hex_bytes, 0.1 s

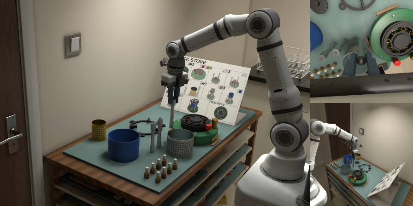R 107 603 1576, 0 100 0, 77 0 64, 21. Base. Camera 815, 2 36 93, 100 -5 0

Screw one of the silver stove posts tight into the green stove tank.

7B68C37AB80480358BE4C800800800
